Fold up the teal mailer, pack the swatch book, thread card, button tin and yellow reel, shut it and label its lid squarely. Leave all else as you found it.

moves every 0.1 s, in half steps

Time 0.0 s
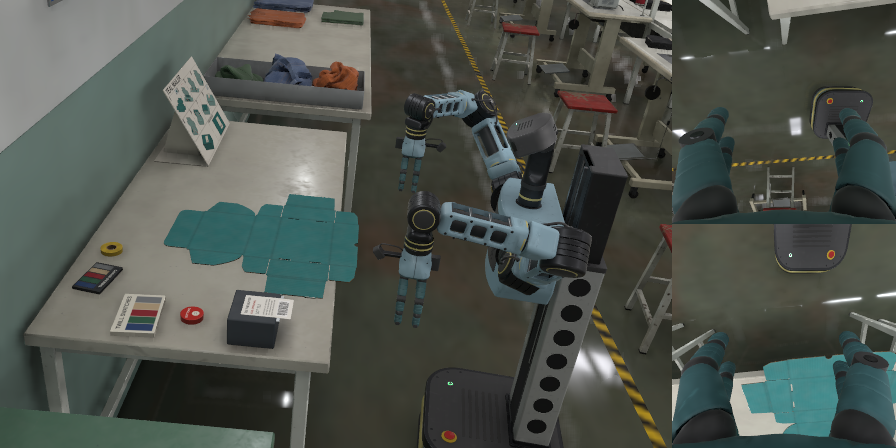C529 R572715706500600500483500402112t519434631i519566631m481566631r481434631e627675757 L555715548500600500517500598112t519566631i519434631m481434631r481566631e630675543

R502500501 L502498501
R502496501 L502496501
R502490501e500490500 L502488501e500490500
R503478500e500480500 L502478501e500480500
R504468501e500466500 L504466501e500466500
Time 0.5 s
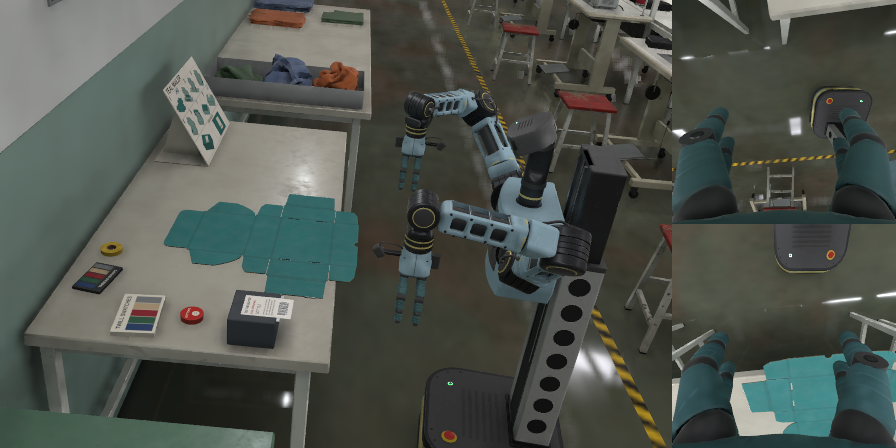C529 R572714706500600500483500402112t519434631i519566631m481566631r481434631e627673757 L555714548500600500518500598112t519566631i519434631m481434631r481566631e630673543

R503456503e500458500 L504456501e500456500
R502446501e500450500 L503446500e499450502
R502436501e500446497 L502436501e497446503
R502440501e498448499 L502440501e496446502
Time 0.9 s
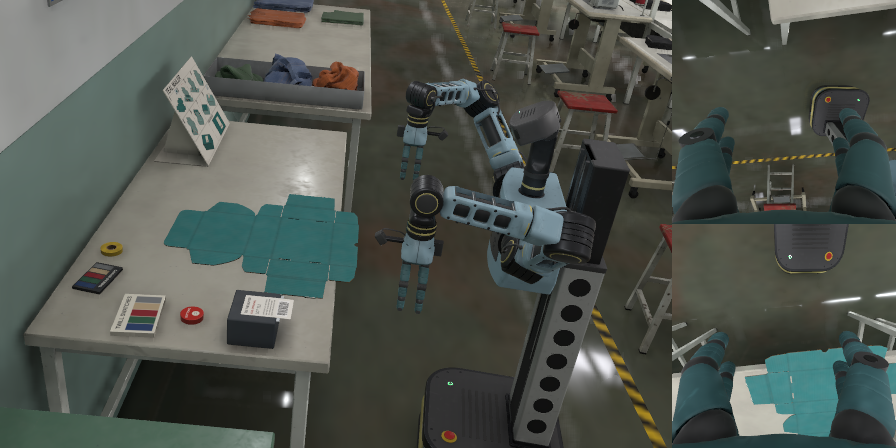C529 R572704706500600500483500402112t519434631i519566631m481566631r481434631e627665757 L555704548500600500518500598112t519566631i519434631m481434631r481566631e630665543

R502442501e498448499 L502442501e499446502
R502448501e500448500 L502446501e498448499
R503448500e500448500 L502446501e500448500
R503450500e500448500 L503450500e500450500
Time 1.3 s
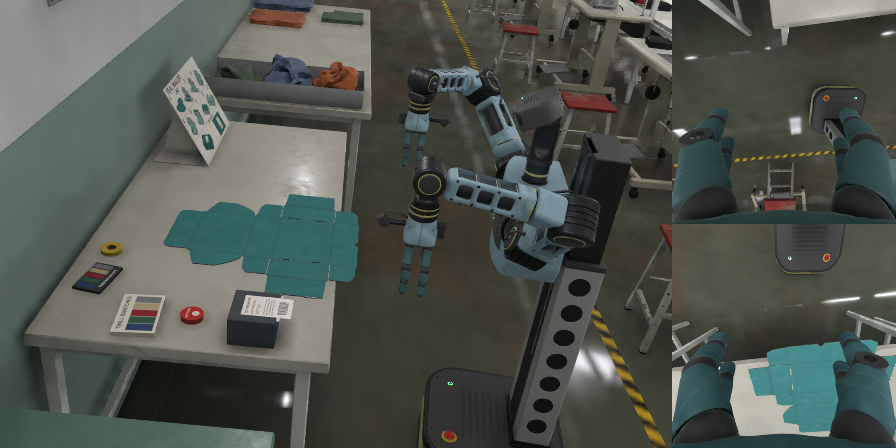C529 R572694706500600500483500402112t519434631i519566631m481566631r481434631e627656757 L555695548500600500517500598112t519566631i519434631m481434631r481566631e630656543

R503448500e500450500 L504448501e500450500
R503450503e500450500 L503448503e500450500
R503452503e499450502 L502450501e500450500
R503450503e500450500 L502448501e498448499
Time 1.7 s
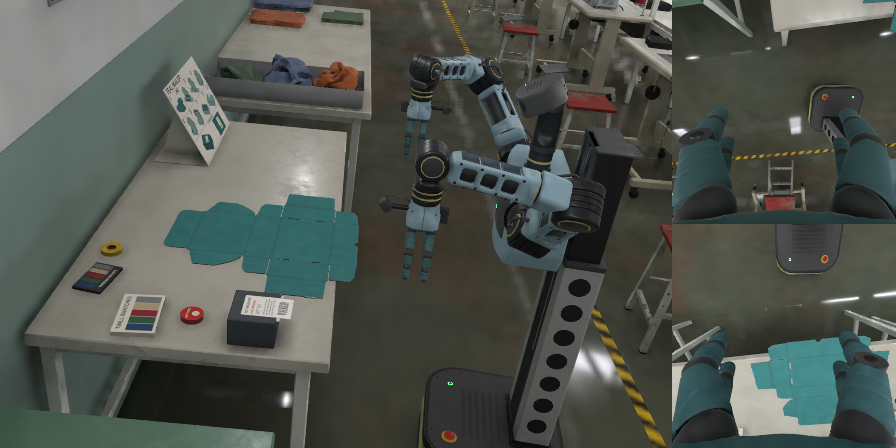C529 R572685706500600500483500402112t519434631i519566631m481566631r481434631e628647757 L555686548500600500517500598112t519566631i519434631m481434631r481566631e630647543

R502446501e498448499 L502446501e500448500
R502448501e498448499 L502448501e500448500
R502448501e500448500 L504448501e500448500
R502448501e500448500 L504448501e500448500
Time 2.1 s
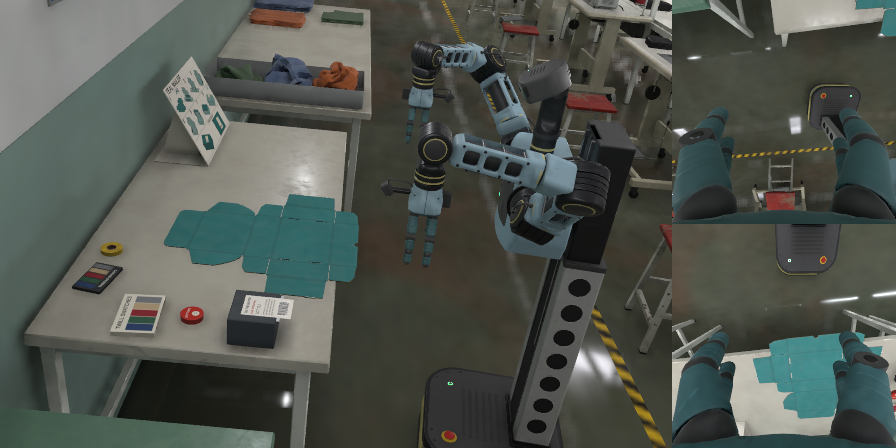C529 R572676706500600500483500402112t519434631i519566631m481566631r481434631e627638757 L555677548500600500517500598112t519566631i519434631m481434631r481566631e630638543

R503448500e500448500 L504448501e500448500
R504446501e500448500 L502446501e497448500
R504450501e499450502 L502448501e497448500
R503448503e499450502 L502446501e497448500
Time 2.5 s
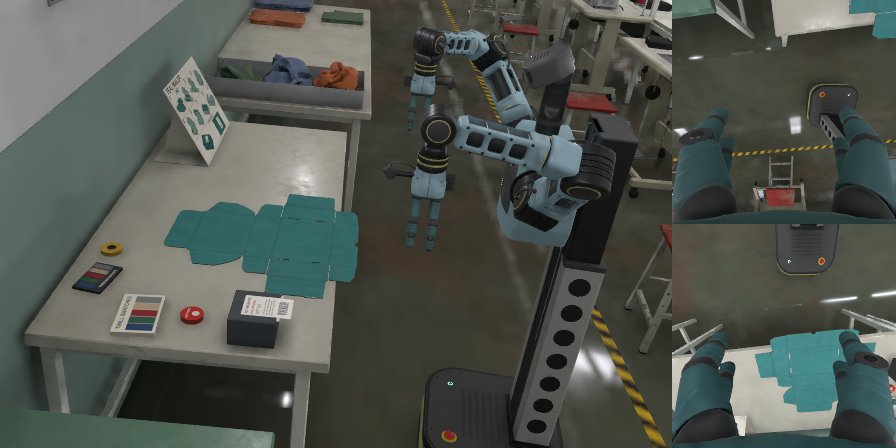C529 R572667706500600500483500402112t519434631i519566631m481566631r481434631e628629757 L555668548500600500517500598112t519566631i519434631m481434631r481566631e630629543

R502448501e498448499 L502448501e500448500
R502448501e498448499 L503448503e500448500
R502452501e500450500 L504450501e500450500
R502458501e499452502 L504456501e501452498
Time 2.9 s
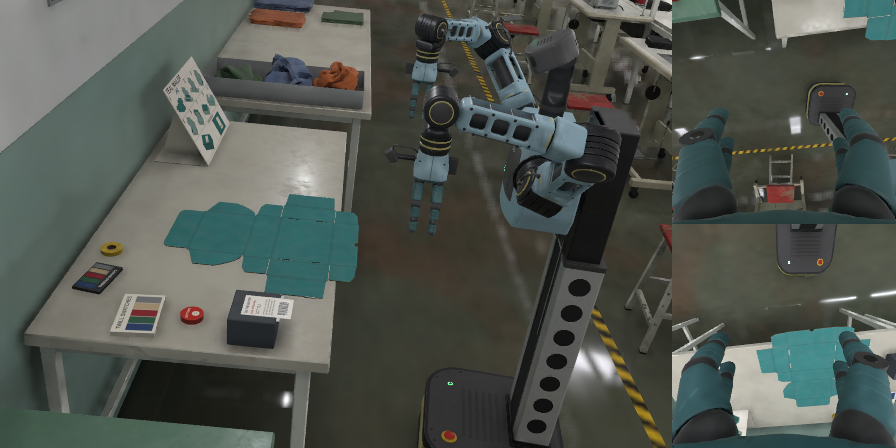C529 R572658706500600500483500402112t519434631i519566631m481566631r481434631e627620757 L555659548500600500517500598112t519566631i519434631m481434631r481566631e630619543

R503466503e500458503 L503466500e500458497
R504478501e500472503 L502478501e500472497
hold
hold
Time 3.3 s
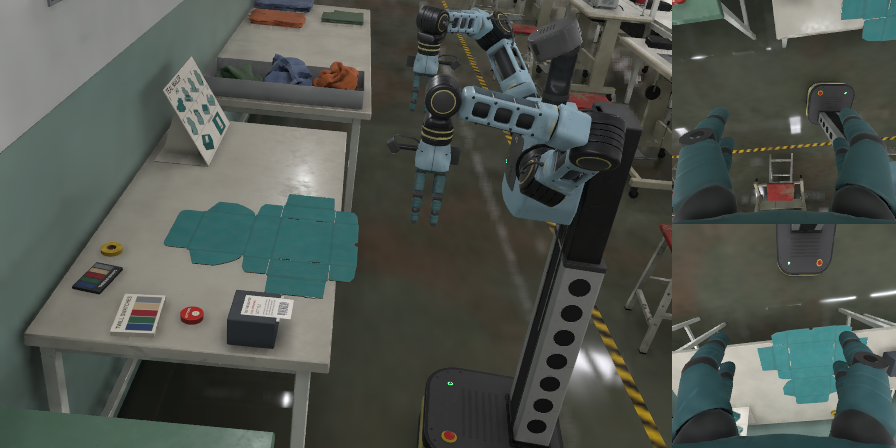C529 R572654706500600500483500402112t519434631i519566631m481566631r481434631e628614757 L555654548500600500517500598112t519566631i519434631m481434631r481566631e630614543

R502498501
hold
hold
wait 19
B505498501
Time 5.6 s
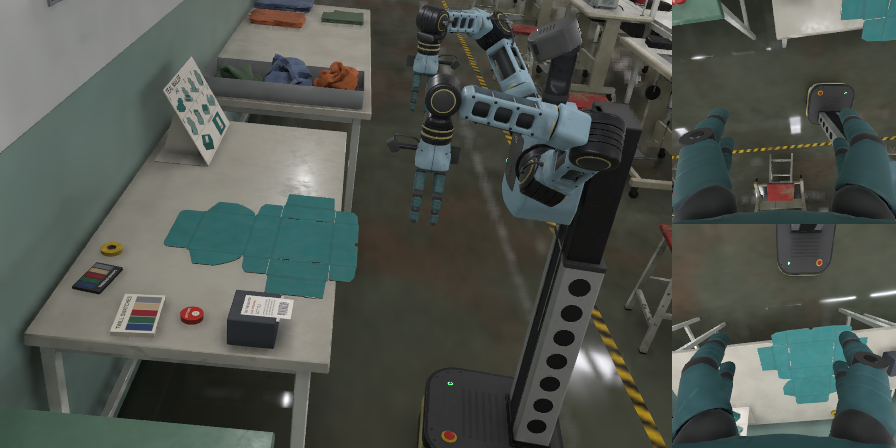C529 R572654706500600500483500402112t519434631i519566631m481566631r481434631e627614757 L555654548500600500517500598112t519566631i519434631m481434631r481566631e630614543

B515494505
B527489509
B537485512
B546482514
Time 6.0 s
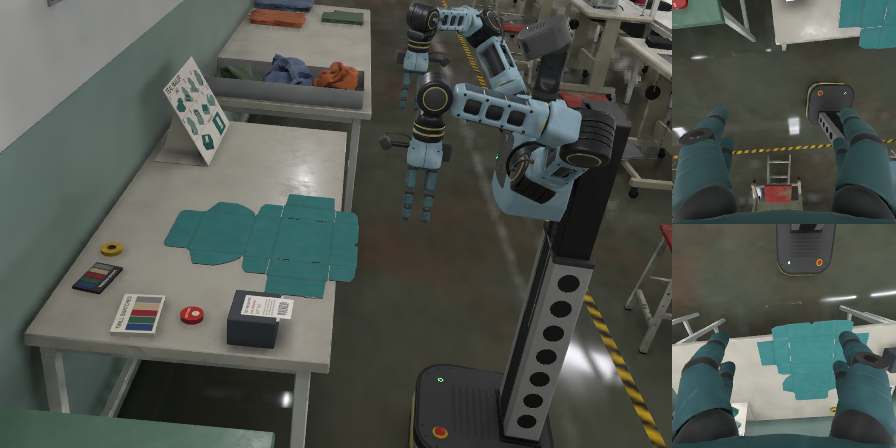C529 R563653709500600500485500401112t519434631i519566631m481566631r481434631e616614762 L549654551500600500515500599112t519566631i519434631m481434631r481566631e623614548

B552479516
B554478517
B553479517
B549481515
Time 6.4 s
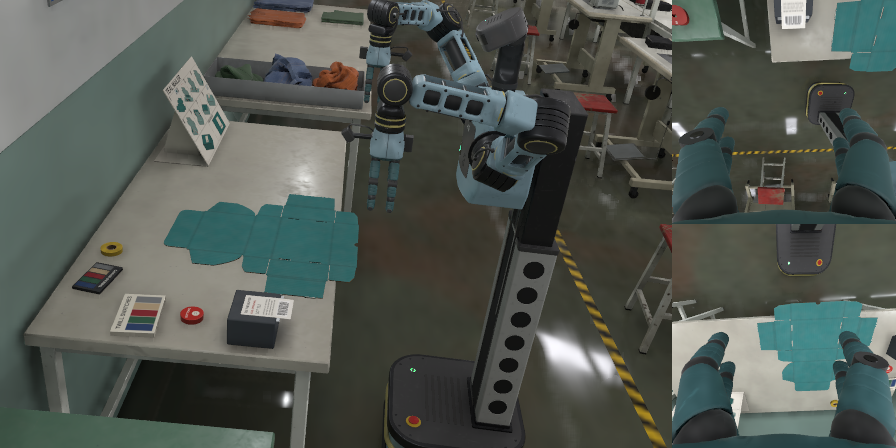C529 R537654718500600500490500401112t519434631i519566631m481566631r481434631e589614772 L531654559500600500510500599112t519566631i519434631m481434631r481566631e607614559

B542483513
B533487511
B523491508
B511496503
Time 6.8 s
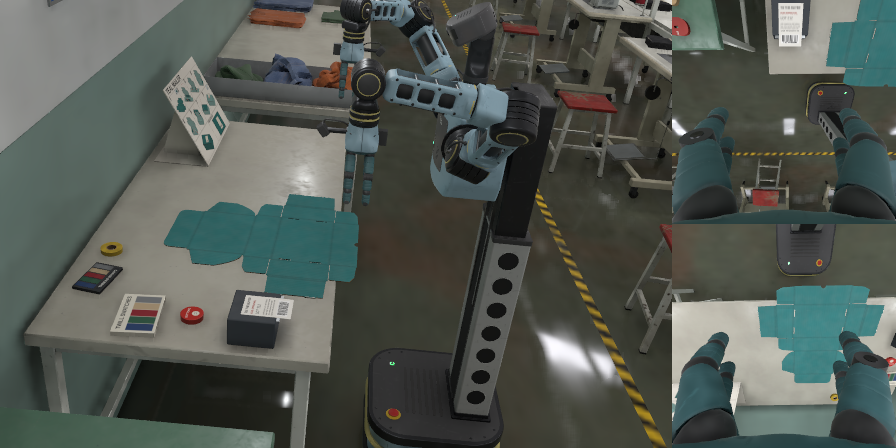C529 R521654723500600500493500400112t519434631i519566631m481566631r481434631e572614779 L521654564500600500507500600112t519566631i519434631m481434631r481566631e597614566

hold
hold
hold
hold
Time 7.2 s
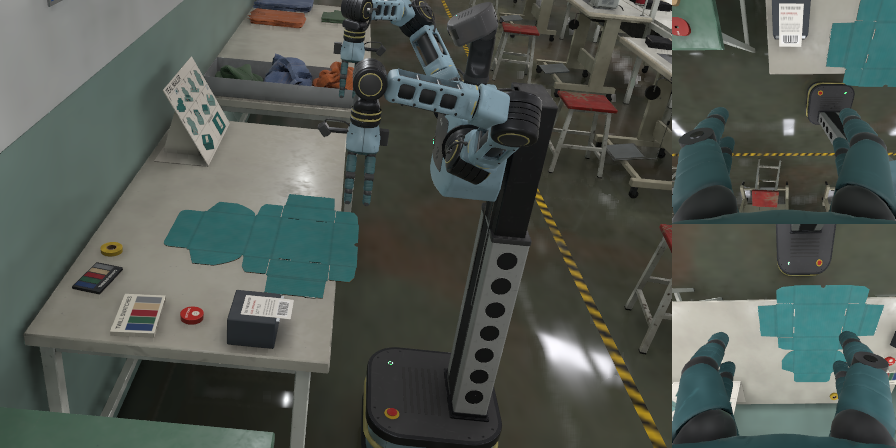C529 R523653722500600500493500400112t519434631i519566631m481566631r481434631e571614779 L522654563500600500507500600112t519566631i519434631m481434631r481566631e596614566

hold
hold
hold
hold
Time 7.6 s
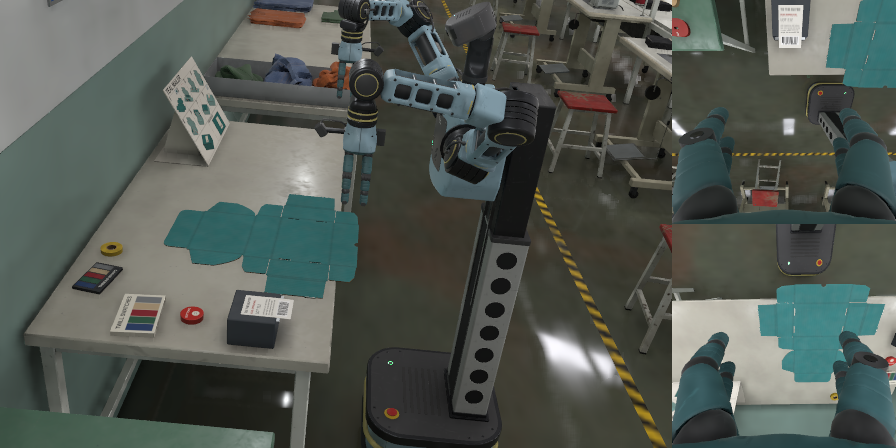C529 R521654722500600500493500400112t519434631i519566631m481566631r481434631e571614779 L520654563500600500507500600112t519566631i519434631m481434631r481566631e596614566

hold
hold
hold
R494528495t500509500i500491500m500491500r500509500 L509532502t500490500i500510500m500510500r500490500
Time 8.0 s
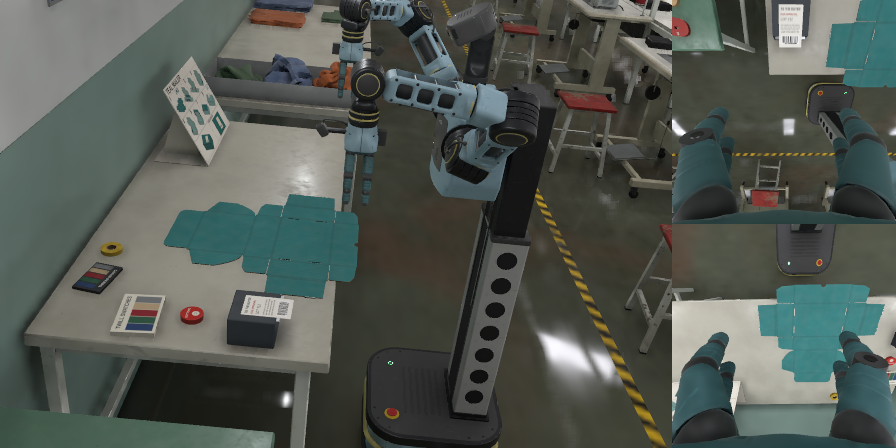C529 R521654722500600500493500400112t519434631i519566631m481566631r481434631e571614779 L521654563500600500507500600112t519566631i519434631m481434631r481566631e596614566

R486558486t500512500i500488500m500488500r500512500 L520568501t500488500i500512500m500512500r500488500
R477592474t500511500i500489500m500489500r500511500 L531606500t500489500i500511500m500511500r500489500
R468612466t500511499i500490499m500490499r500510499 L535628498t500489500i500511500m500511500r500489500e539532480
R465624464t500504500i500497500m500497500r500503500 L538640498t500489499i500511500m500511500r500489500e537528486
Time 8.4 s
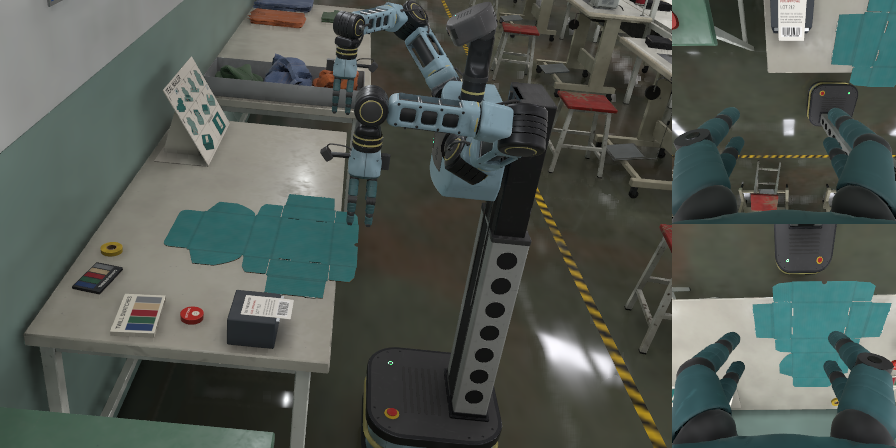C529 R518667718501600501493501400089t519448631i519553631m481553631r481447631e566616777 L525670563500600500507500600090t519552631i519447631m481447631r481553631e601619563

R462630464t500507501i500489501m500489501r500511501 L540644499t500489495i500511497m500511497r500489497e530522491
R463632462t500504500i500496500m500496500r500504500 L541646500t500488488i500511491m500511491r500489491e521518494
R463634462 L540644502t500484483i500514485m500514485r500486485
R463634462t500502500i500496500m500496500r500504500 L540644502t500487485i500515483m500515483r500485483
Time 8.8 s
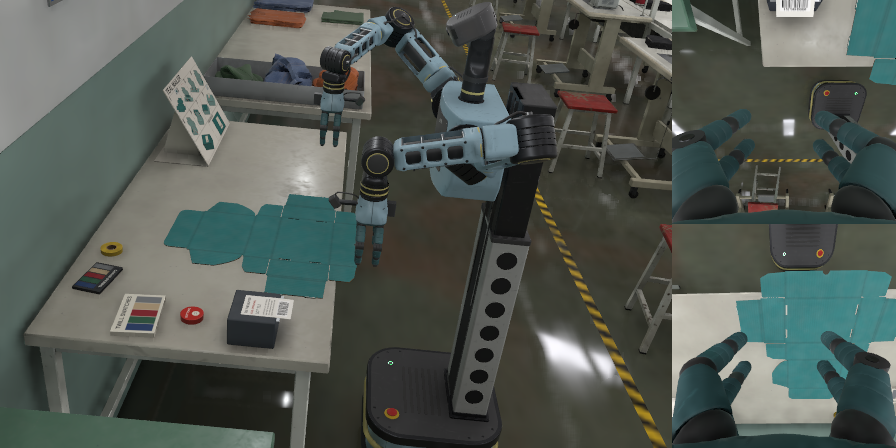C529 R511688712501600501493501400077t519454632i519547632m481547632r481453632e555621772 L530693562500600500507500600063t519538624i519459627m481459627r481541627e606623561

R463634462t500513500i500479499m500479499r500521499 L536638503500496500500t500490489i500512486m500512486r500488486
R462632464t500504500i500495500m500495500r500505500 L523624513502486501500t500493494i500509490m500509490r500491490
R462632464t500497499i500504499m500504499r500496499 L508604525503472500500t500498498i500507495m500507495r500493495
R462632464e443560440 L486576543506454499500t500497499i500503498m500503498r500497498
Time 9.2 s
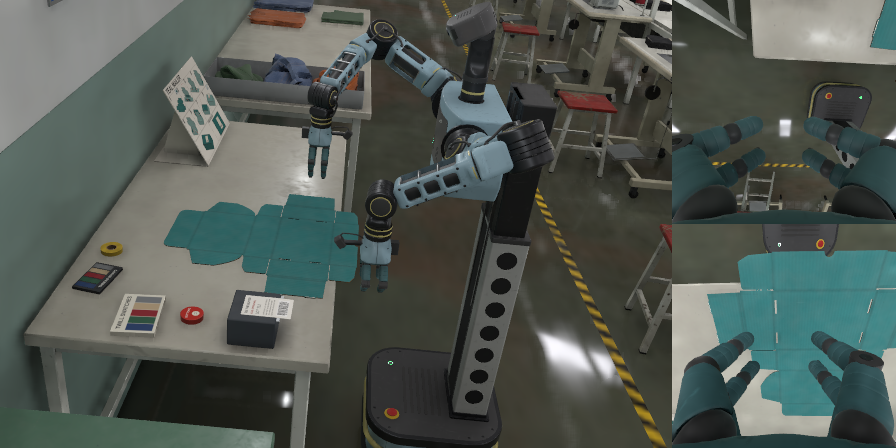C529 R504711706501600501493501400059t519461631i519537632m481537632r481464632e544630763 L535717563500600501502499600035t519525610i519474611m481474611r481526611e601626558

R462634464t500495500 L468552559510438498500t500500499i500499500m500499500r500501500
R461628468 L452534572511426496500t500497498i500503498m500503498r500497498
R459618474 L445524577512418494500t500499500i500502499m500502499r500498499
R460596486 L440518580511414493500t500497499i500504498m500504498r500496498
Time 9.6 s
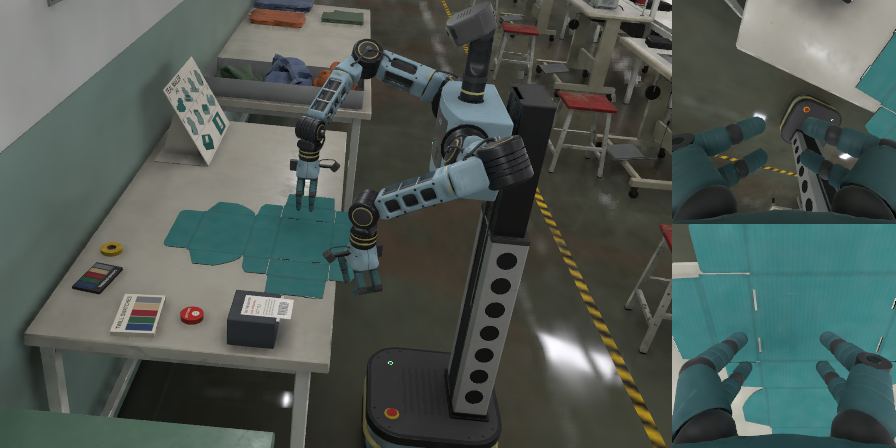C529 R498734699501600501493501400075t519454631i519545631m481545631r481455631e535643752 L529727573501600507465494594031t519523608i519476609m481476609r481524609e591634554

R463572495 L439516582512412492500t500500501i500501500m500501500r500499500
R476542501 L439516582513412490500
L439516582513412487500
L440516580511412486500
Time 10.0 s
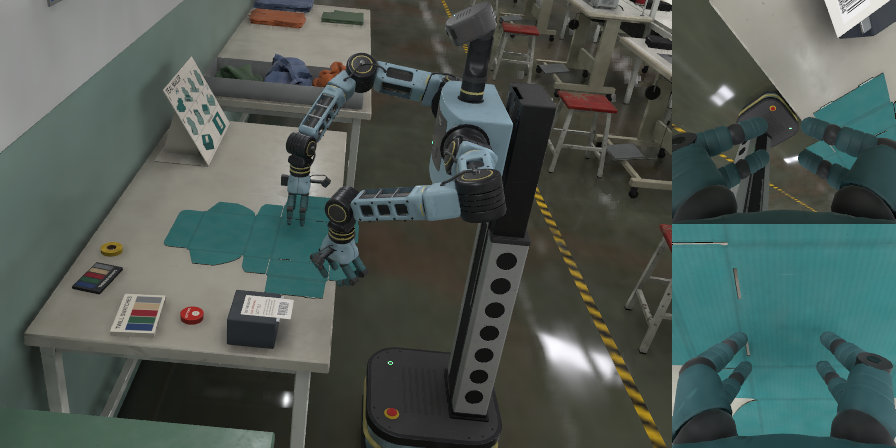C529 R492746698501600500493500400075t519454631i519546631m481546631r481454631e533650748 L518730588502599515423492563028t519522609i519478609m481478609r481522609e582653550

L440518580513412484500
L439518582511414483500
R500500503 L437518583511416480500
L437518583511416478500
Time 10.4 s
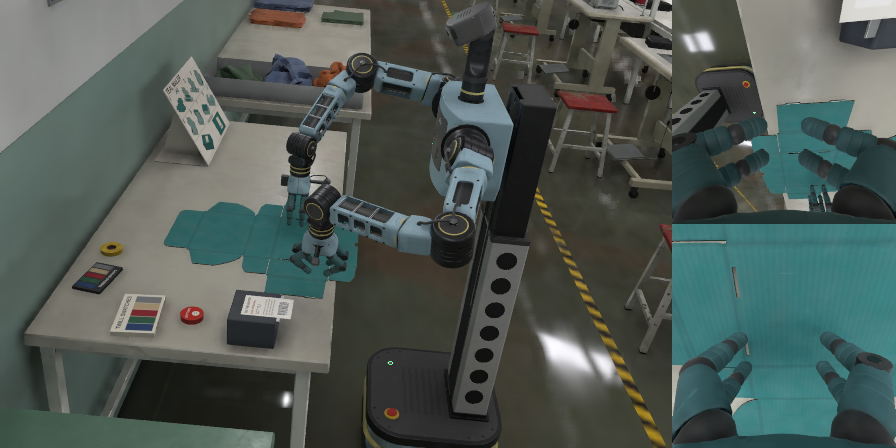C529 R491746698500600500493500400075t519454631i519546631m481546631r481454631e533650748 L507733601502597523401499515029t519522609i519478609m481478609r481522609e572680555

L439518584511416478500
L439518584512416476500
L440516583510416475500
L439516582510416472500
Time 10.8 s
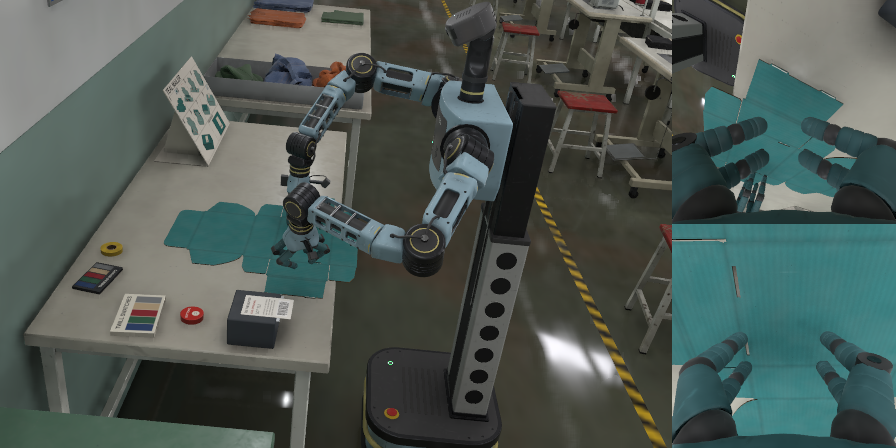C529 R491747698500600500493500400075t519454631i519546631m481546631r481454631e533650748 L496737616503595531408515465029t519522609i519478609m481478609r481522609e561693566

L439518582511418470500
L439518582510418469500
L439518582511420468500
L439518582509420466500
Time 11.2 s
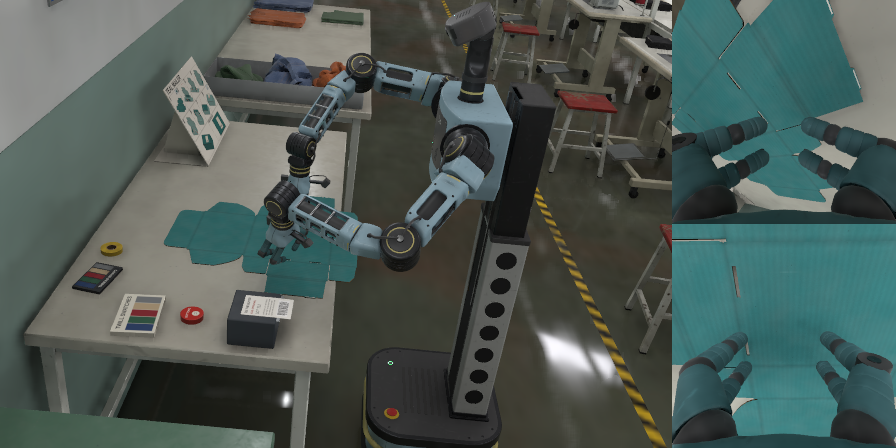C529 R491747698500600500493500400075t519454631i519546631m481546631r481454631e533650748 L484740630504592539440533427029t519522609i519478609m481478609r481522609e551699579

L438520576509422466500
L439528553508434471500
L441538524506450477500
L451544494503470487500
